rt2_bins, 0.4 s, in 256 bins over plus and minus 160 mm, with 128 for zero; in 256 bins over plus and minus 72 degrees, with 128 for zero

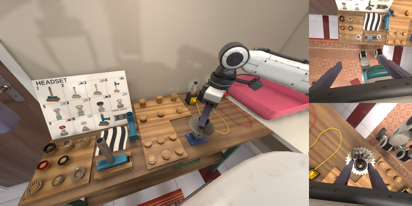R 316 -371 138, 0 0 -100, -39 92 0, 50. L 304 154 385, 0 0 -100, 0 -100 0, 128. Base. Camera 146 -39 480, 68 -35 -64, -46 -89 0

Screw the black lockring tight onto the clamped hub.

0 128 128 128 128 128 118 192 128 128 128 128 128 128 0 128 128 128
